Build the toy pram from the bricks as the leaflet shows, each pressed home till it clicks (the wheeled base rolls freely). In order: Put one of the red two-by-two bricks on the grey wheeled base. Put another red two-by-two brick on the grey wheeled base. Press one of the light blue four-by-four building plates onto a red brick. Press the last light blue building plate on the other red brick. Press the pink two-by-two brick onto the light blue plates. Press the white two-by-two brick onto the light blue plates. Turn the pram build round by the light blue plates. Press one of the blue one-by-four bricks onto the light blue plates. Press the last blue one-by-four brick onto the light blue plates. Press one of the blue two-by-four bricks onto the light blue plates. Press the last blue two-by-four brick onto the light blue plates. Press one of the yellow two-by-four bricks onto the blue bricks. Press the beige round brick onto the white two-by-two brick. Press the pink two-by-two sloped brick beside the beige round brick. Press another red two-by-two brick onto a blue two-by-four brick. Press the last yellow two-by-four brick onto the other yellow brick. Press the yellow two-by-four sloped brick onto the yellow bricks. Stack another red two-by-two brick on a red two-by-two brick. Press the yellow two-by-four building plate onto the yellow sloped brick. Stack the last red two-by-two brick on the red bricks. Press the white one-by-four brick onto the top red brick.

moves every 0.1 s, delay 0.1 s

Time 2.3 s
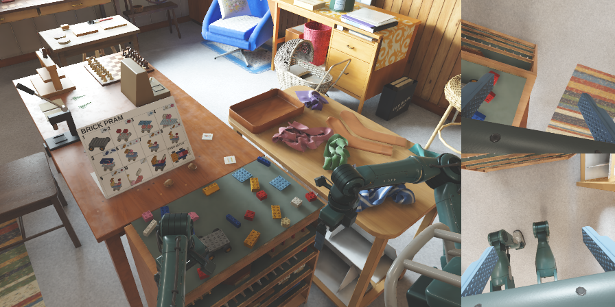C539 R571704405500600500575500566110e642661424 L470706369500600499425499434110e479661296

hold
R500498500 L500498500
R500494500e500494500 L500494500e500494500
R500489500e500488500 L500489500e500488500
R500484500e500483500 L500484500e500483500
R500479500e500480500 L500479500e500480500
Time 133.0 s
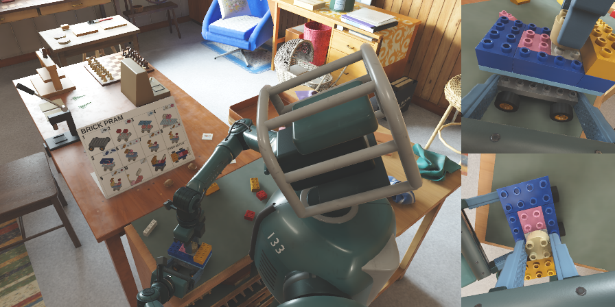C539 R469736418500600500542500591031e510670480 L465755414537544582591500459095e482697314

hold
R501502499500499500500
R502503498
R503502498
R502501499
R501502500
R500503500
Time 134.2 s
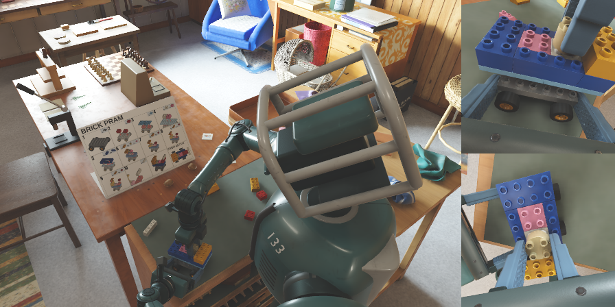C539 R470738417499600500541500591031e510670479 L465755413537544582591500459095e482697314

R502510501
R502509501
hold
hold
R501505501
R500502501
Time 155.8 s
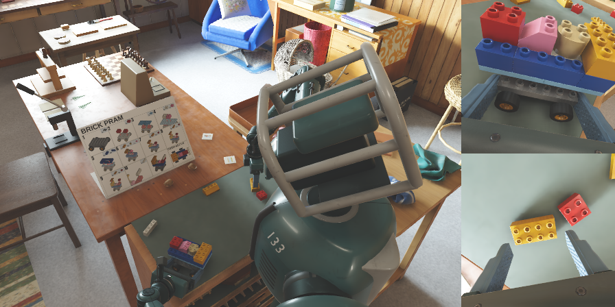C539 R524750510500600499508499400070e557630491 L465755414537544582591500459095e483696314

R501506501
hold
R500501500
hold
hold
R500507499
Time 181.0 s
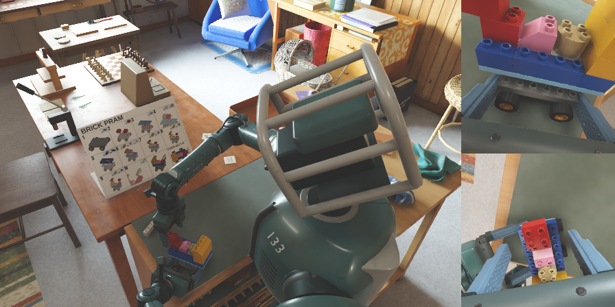C539 R456724426500600500546500589075e506663480 L465755414537544582591500459095e483696314

R532476518500524500500
R540496523500532499500
R543511525499536499500
R541515524499536499500
R539514522500536500500
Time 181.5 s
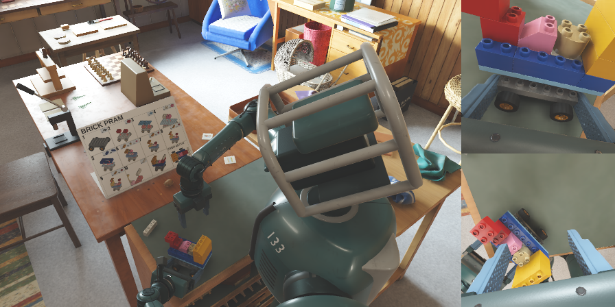C539 R477724439500600500589500546075e527655490 L465755414537544582591500459095e483696314

R537514522500536500500
R536514522500536499500
R534514523500536499500
R533514524500536500500
R532514525499536500500
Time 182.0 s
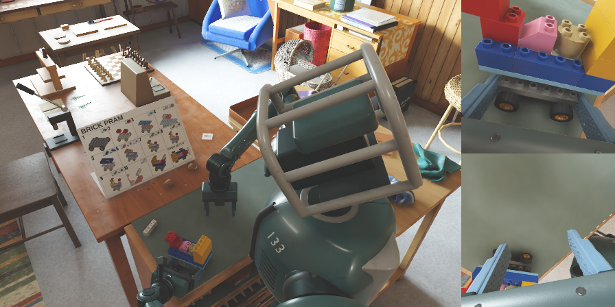C539 R495731450500600500599500486075e546642493 L465755414537544582591500459095e483696314

R532513524499535500500
R534513523500536500500
R537513520500536499500e522481495
R539513517500535499500
R540513517500536500500
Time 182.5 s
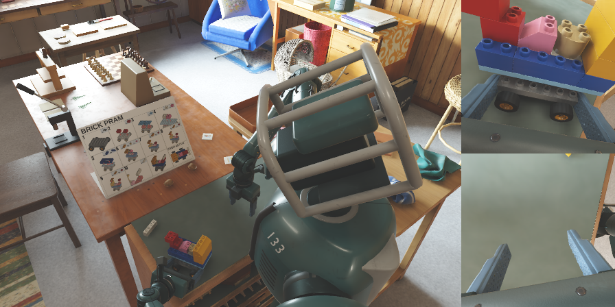C539 R514738461500600500568500427075e558630491 L465755414537544582591500459095e482697314

R542514518500536500500
R542515519500535500500
R541516521500533500500
R536517520500528500500
R528517517500520500500
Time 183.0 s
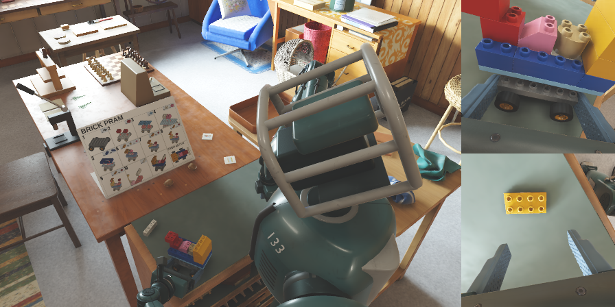C539 R538747473500600500509500400075e565624488 L465755414537544582591500459095e482697314

R517515510500512499500
R507511504
R502506501500501500500
hold
hold
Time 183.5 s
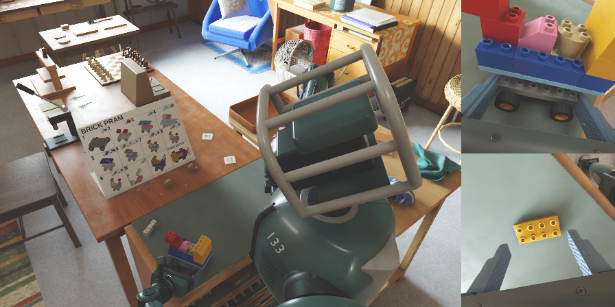C539 R541751475500600500502500400075e565627489 L465755414537544582591500459095e482697314

hold
hold
R499508500
R499516500
R500517500
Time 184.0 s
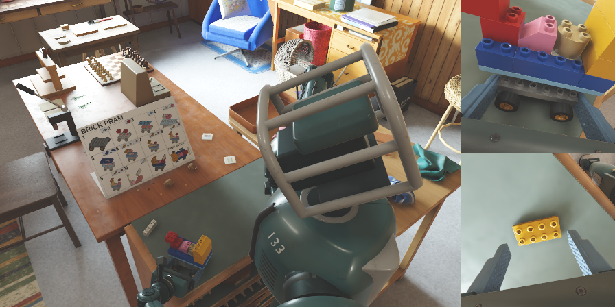C539 R541756475500600500502500400075e563630490 L465755414537544582591500459095e482697314

R500514500
R500508500
hold
hold
R500500500500500500479
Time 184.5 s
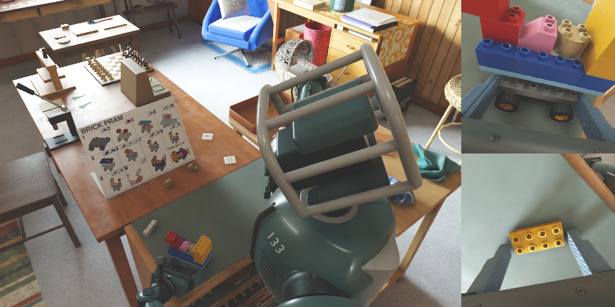C539 R541759475500600500502500400075e561633491 L465755414537544582591500459095e482697314

hold
hold
hold
R500497500
R498485498500498500500
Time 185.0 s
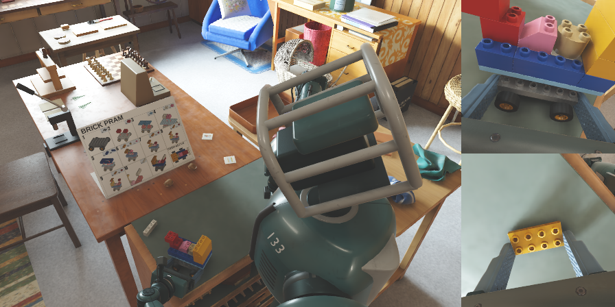C539 R541757474500600500502500400063e561633490 L465755414537544582591500459095e482697314

R495472495500495500500
R484463489500483500500
R472460484500471500500
R462464488500464499500e497483497
R456471496500462500500
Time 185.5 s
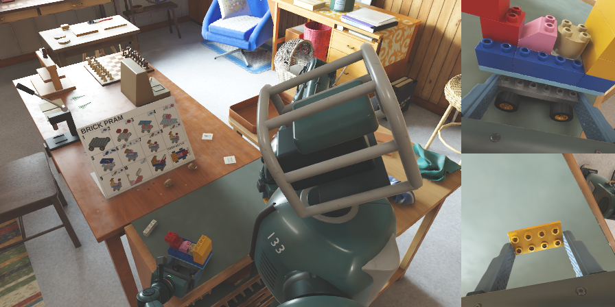C539 R527738469500600500546500411063e564620487 L465755414537544582591500459095e482696314

R453477498500461500500
R454480495500462500500
R456482491500462500500
R457484486500461500500
R459486481500461501500
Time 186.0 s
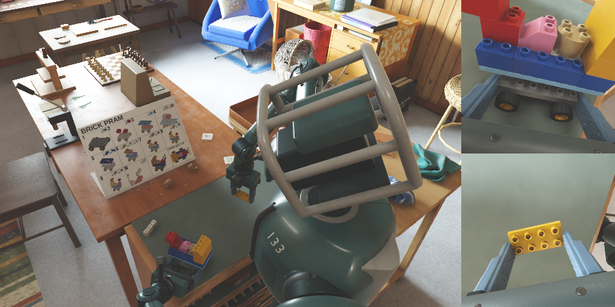C539 R503728464500600500593500464063e557625490 L465755414537544582591500459095e483696314

R462488477500462501500
R465489472500462500500
R467490468500462500500
R470491464500462500500
R474493461500462500500
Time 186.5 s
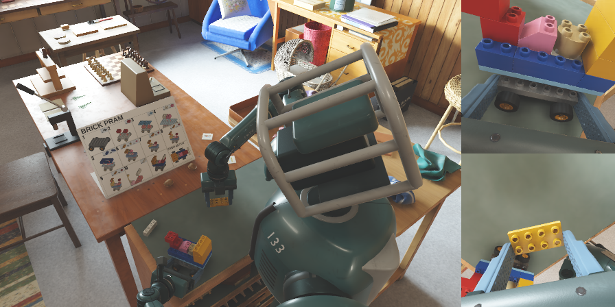C539 R486722447500600500594500535063e543644493 L465755414537544582591500459095e483696314

R480494456500462501500
R486494452500462501500e459535489
R489495449501464500500
R489497450500466500500
R489502459500474500500
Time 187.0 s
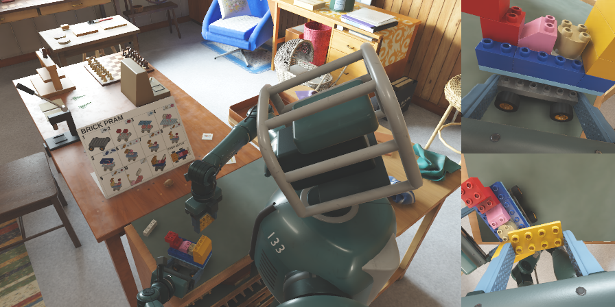C539 R479719423500600500555500583063e520664486 L465755414537544582591500459095e482696314

R490506470500482500500
R494508485500491500500
R497508495
R500505500499500500500
hold
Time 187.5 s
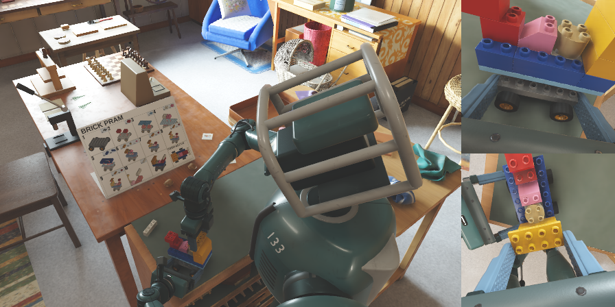C539 R476723415500600500541500591063e512670480 L465755414537544582591500459095e483696314

hold
hold
R499503500
R499504500
R499505500
R500504500
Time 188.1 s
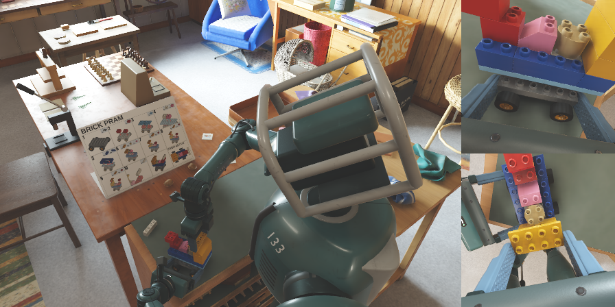C539 R476724415500600500541500591063e513671480 L465755414537544582591500459095e483696314

R500503500
hold
hold
R500505500
R501508500
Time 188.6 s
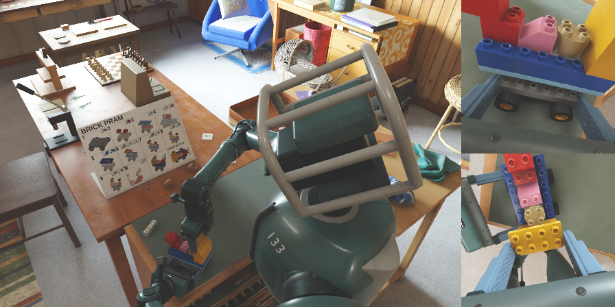C539 R476725415500600500541500591063e513671480 L465755414537544582591500459095e483696314

R502509500
R502508500
hold
R501508501
R500505501 L499503499499500500500
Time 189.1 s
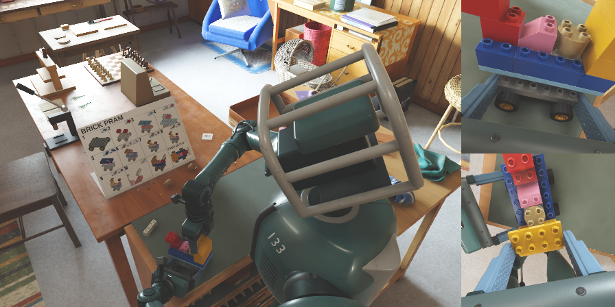C539 R476725415499600500541500591063e513671480 L465755413537544582591500459095e483696314

R500502501
R500501501
hold
hold
R500501500500500499511
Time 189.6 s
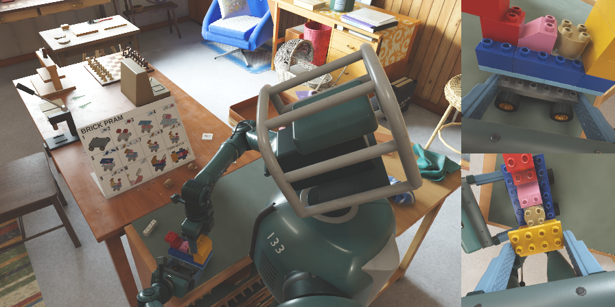C539 R476725415500600500541500591063e513671480 L465755414537544582591500459095e482697314

hold
hold
hold
R500492500
R500478501
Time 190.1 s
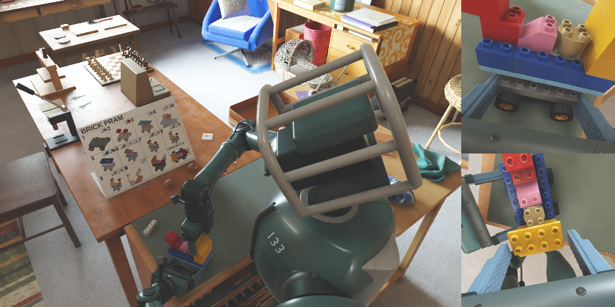C539 R476724415501600500541500591074e513671480 L465755414537544582591500459095e483696314

R500469510500503500500
R500468524500510500500
R502481539500517500500
R505501550500522500500
R512515555500524500500
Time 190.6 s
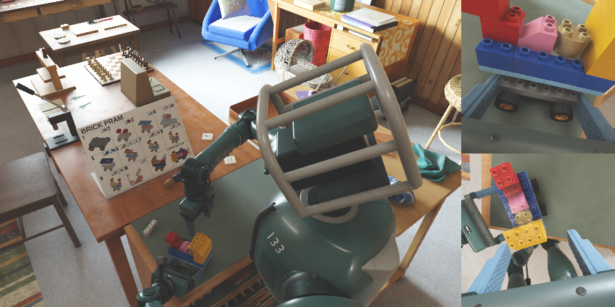C539 R477714430500600500560500580074e524659489 L465755414537544582591500459095e483696314

R520517555500526500500
R527515553500527500500
R533513550500528500500
R539513546500529500500
R543512542500530500500e538453491
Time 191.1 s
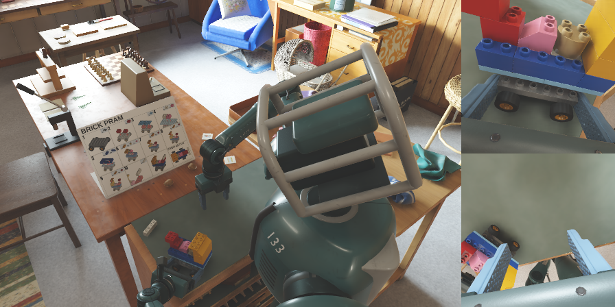C539 R490721456500600500590500544074e551633492 L465755414537544582591500459095e482696314

R548512537500531500500
R551512531500531500500
R555513525500531499500
R557513518500531500500
R558514510500531500500e520481486
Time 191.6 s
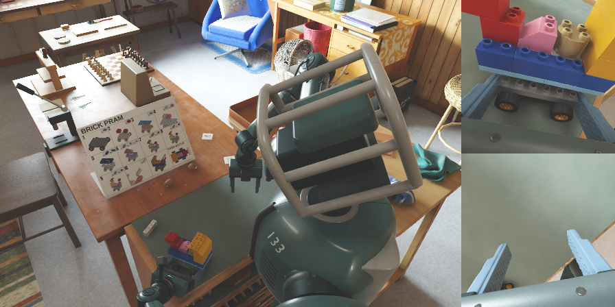C539 R518728473500600500599500487074e565613485 L465755414537544582591500459095e483696314

R559515503500530500500e521489487
R559517500500529499500e522496489
R558519500500529499500
R556520507500528499500
R553521519500527500500
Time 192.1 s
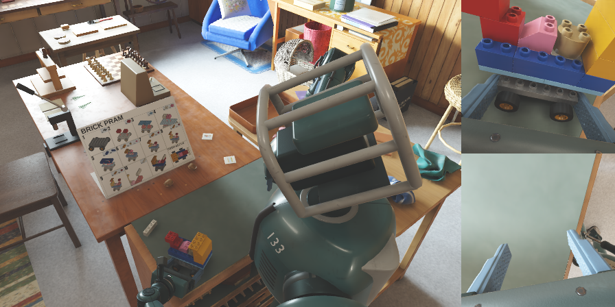C539 R550737475499600500577500436074e578612479 L465755414537544582591500459095e482697314

R549520528500525500500
R544518531499522499500
R538518529500518499500
R528518523500513499500
R517515514500508500500
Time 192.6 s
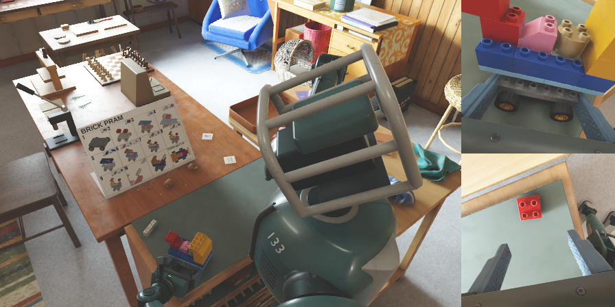C539 R575748491500600500543500410074e566619486 L465755414537544582591500459095e482696314

R507511506
R500506502
hold
hold
R500500500
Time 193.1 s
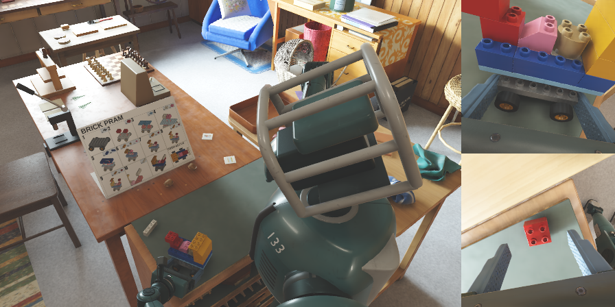C539 R577751492500600500540500408074e564623488 L465755414537544582591500459095e482696314

hold
R500504500500500500469
R501510499
R501513499
R500512500e496513504
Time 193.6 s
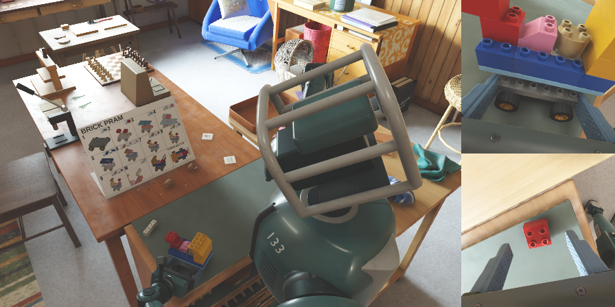C539 R577755492500600500540500408057e565626488 L465755414537544582591500459095e482696314

R500508500e496509503
R500504500e499504501
Re500501500
hold
hold
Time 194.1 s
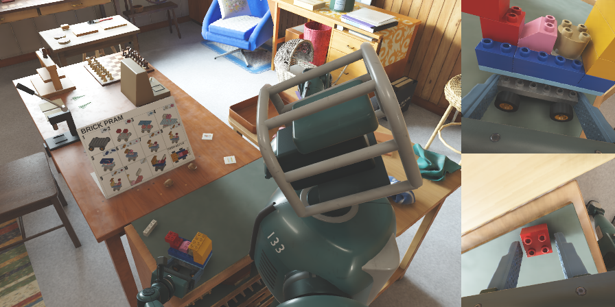C539 R577757492500600500540500408043e564628489 L465755414537544582591500459095e482696314

R500500500500500500479
hold
hold
hold
hold
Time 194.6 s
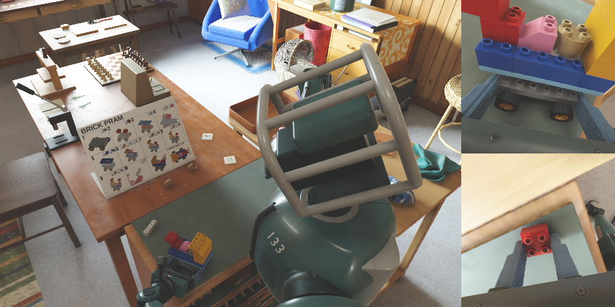C539 R577757492500600500540500408031e564628489 L465755414537544582591500459095e482696314

hold
hold
Re493500502
Re490501503
R499499500e492500502
R495489498500503500500e496489499
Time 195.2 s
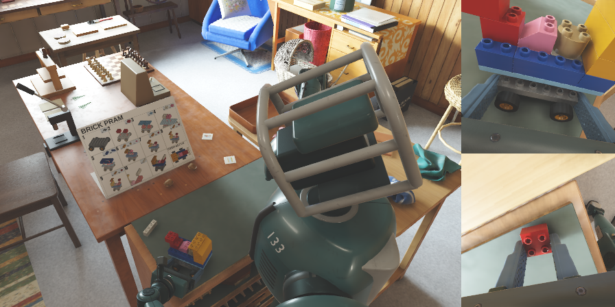C539 R577757492500600500540500408031e561629490 L465755414537544582591500459095e482696314

R490477495500508500500e499475495
R482476491500514500500e498473494
R473483486500520500500e490480497
R468487484500524500500e479485500
R464488481499528500500
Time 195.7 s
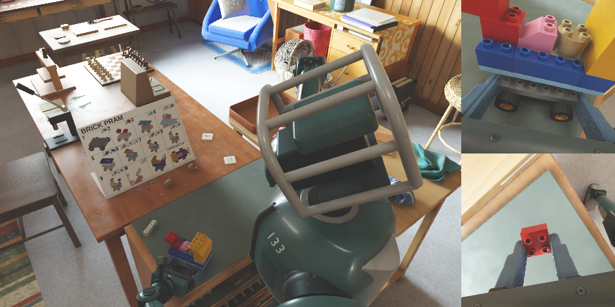C539 R566747487500600500512500401031e556617488 L465755414537544582591500459095e483696314

R459489478499533500500
R456490478500537500500
R456491478500539500500
R456490479500540500500
R457490481500539500500
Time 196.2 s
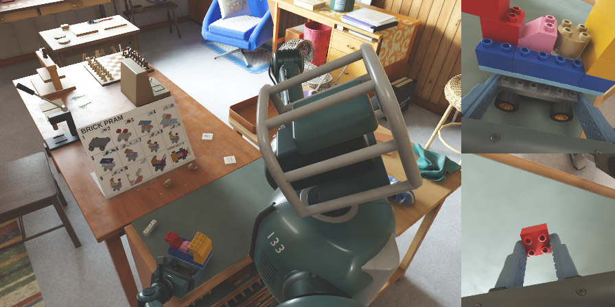C539 R543741475500600500446500416031e537612487 L465755414537544582591500459095e482696314

R457490483500539501500
R457491486499539501500
R457491488499539501500
R458491488500539500500e479493492
R458491486500540500500
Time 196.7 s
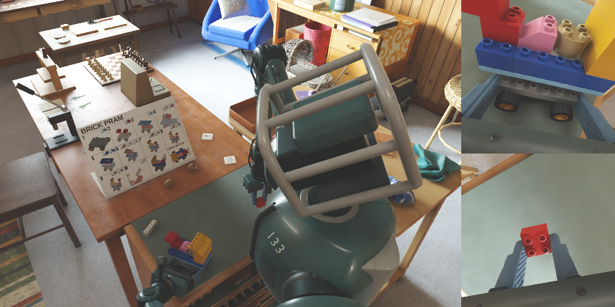C539 R518735466500600500402500481031e525608483 L465755414537544582591500459095e483696314

R460492484499539500500
R462492481499538500500
R463492478500539501500
R465491476500539501500
R466491474499539500500e497510504
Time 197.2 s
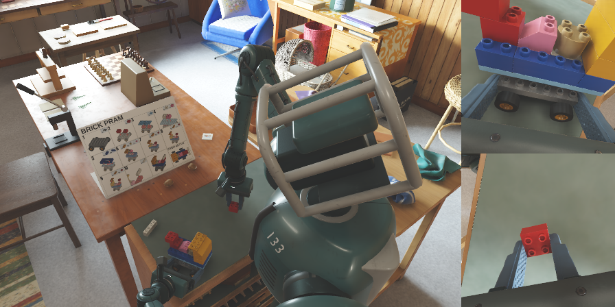C539 R500731456500600501411500546031e518608481 L465755414537544582591500459095e483696314

R465491473499539500500e491512502
R463490474500538500500e487512500
R461490475500538500500e481509496
R459490476499539501500e474504489
R456489476499539501500
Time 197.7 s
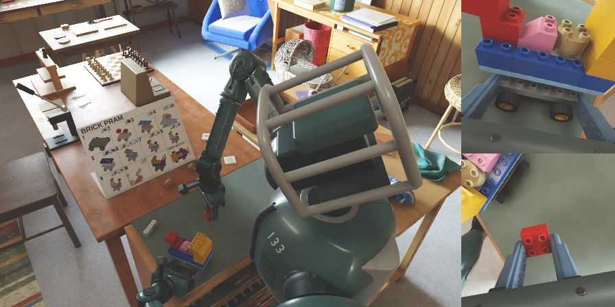C539 R480726442501600501465500594031e508613479 L465755414537544582591500459095e482696314

R453489476499539501500
R452489476500538500500
R451490476500537500500
R459498479499530501500e474507480
R470509484499520501500e480515488
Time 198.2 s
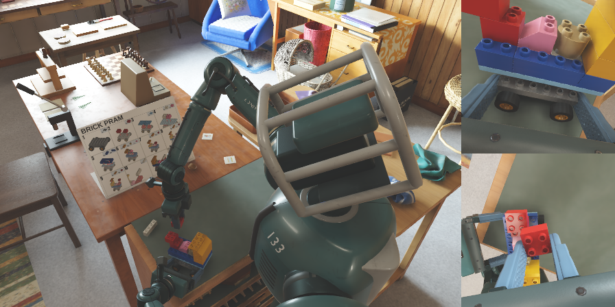C539 R455721428501600500532500595031e492613467 L465755414537544582591500459095e483696314

R482513492500511501500e486516493
R493511497
R499507500
R500503501
hold
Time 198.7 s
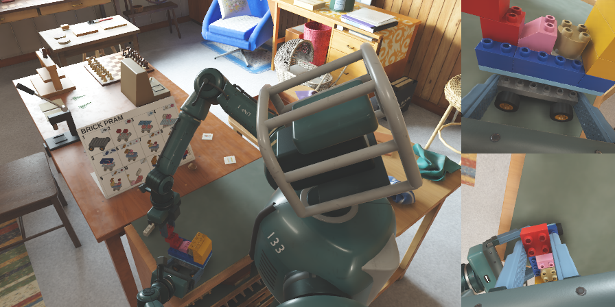C539 R450726426500600500541500591031e487618465 L465755414537544582591500459095e482696314

hold
R499503501499500499500
R499506501
R499506500
R499504500500499500500e496499495
R500503500
